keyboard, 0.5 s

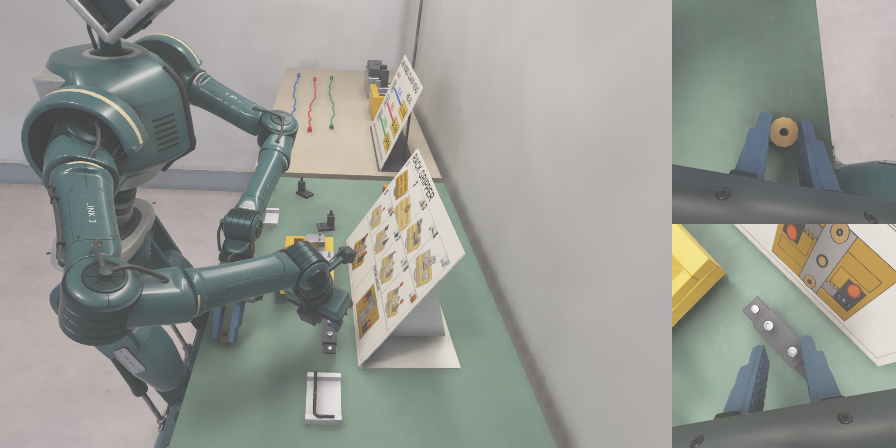R 15 654 704, 21 90 38, 86 1 -51, 30. L -181 682 688, -12 86 -50, -96 2 27, 23. Base. Camera 705, 2 53 85, 100 -5 0

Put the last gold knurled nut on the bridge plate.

L> d41 r71 w42 i3 q17 x22
